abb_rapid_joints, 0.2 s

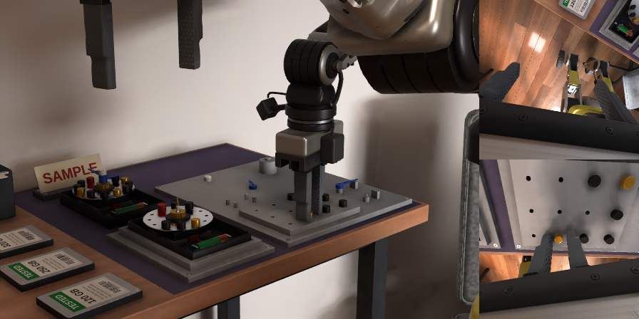R joints 87 34 -107 121 -102 76 88, 332 -95 881, 0 -1 -100, 1 -100 1, 22. L joints -8 122 33 125 -51 89 -134, 298 271 1142, 0 0 -100, 0 -100 0, 110. Torso joints 429. Base. Camera -190 824 1266, 55 -79 -28, -82 -57 -1
T_ROB_R: MoveAbsJ [87.2,33.7,-106.6,121.0,-101.7,76.2,88.4], vmax, fine, tool0;
T_ROB_R: g_MoveTo 21.9;
T_ROB_L: MoveAbsJ [-7.6,121.8,32.7,125.4,-51.2,88.7,-133.6], vmax, fine, tool0;
T_ROB_L: g_MoveTo 110.0;
Set_torso [428.5];
Set_base [0.0,0.0,0.0];

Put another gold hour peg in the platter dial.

T_ROB_R: MoveAbsJ [87.1,33.7,-106.4,120.6,-101.1,76.2,88.0], vmax, fine, tool0;
T_ROB_R: g_MoveTo 4.3;
Set_base [-0.1,0.1,0.0];
